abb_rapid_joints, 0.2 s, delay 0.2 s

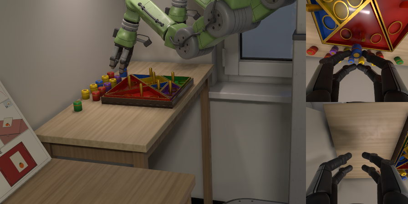R joints 23 -26 70 77 127 144 11, 445 -337 853, 17 0 -98, 0 100 0, 24, tips 18 -20 146, 18 20 146, -18 20 146, -18 -20 146. L joints -33 11 35 70 124 123 83, 564 -44 832, 34 5 -94, -13 99 0, 22, tips 19 18 147, 18 -21 146, -18 -7 143, -18 8 143. Torso joints 641. Base. Camera -202 1566 1340, 35 -87 -34, -94 -35 -6
T_ROB_R: MoveAbsJ [23.5,-26.4,69.5,77.3,127.0,144.5,10.9], vmax, fine, tool0;
T_ROB_R: g_MoveTo 23.6;
T_ROB_R: Set_thumb [18.1,-19.6,146.4];
T_ROB_R: Set_index [18.4,20.0,146.2];
T_ROB_R: Set_middle [-18.4,19.6,146.4];
T_ROB_R: Set_ring [-18.4,-19.6,146.3];
T_ROB_L: MoveAbsJ [-32.6,11.1,34.6,69.7,124.0,123.2,83.3], vmax, fine, tool0;
T_ROB_L: g_MoveTo 22.5;
T_ROB_L: Set_thumb [18.7,17.6,146.6];
T_ROB_L: Set_index [18.4,-20.8,146.3];
T_ROB_L: Set_middle [-18.4,-7.4,142.8];
T_ROB_L: Set_ring [-18.4,7.9,143.5];
Set_torso [641.3];
Set_base [0.0,0.0,0.0];

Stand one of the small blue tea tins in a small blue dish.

T_ROB_R: g_MoveTo 24.1;
T_ROB_R: Set_thumb [18.0,-19.6,146.3];
T_ROB_R: Set_index [18.4,19.9,146.3];
T_ROB_R: Set_middle [-18.4,19.3,146.8];
T_ROB_R: Set_ring [-18.4,-19.3,146.8];
T_ROB_L: MoveAbsJ [-41.1,13.5,32.3,67.9,124.4,122.0,86.5], vmax, fine, tool0;
T_ROB_L: g_MoveTo 7.3;
T_ROB_L: Set_thumb [18.7,10.1,143.7];
T_ROB_L: Set_index [18.4,-9.3,142.8];
T_ROB_L: Set_middle [-18.4,-6.5,143.0];
T_ROB_L: Set_ring [-18.4,7.6,143.2];
Set_base [0.0,0.1,0.0];
